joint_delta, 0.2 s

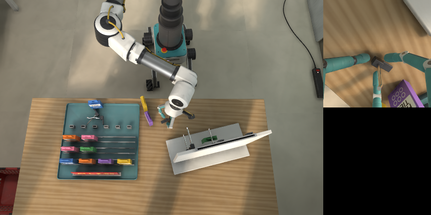R joints 97 20 -100 79 86 -86 126, 711 -103 17, 4 -15 -99, 39 -91 15, 29, tips 0 -21 200, 18 10 200, -18 10 200. Torso joints 270. Base. Camera 997 -165 1139, -30 3 -95, 10 99 0

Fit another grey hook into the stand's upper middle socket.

R505502492506503508551499t500500500i500500500m500500500 T499 B500500500
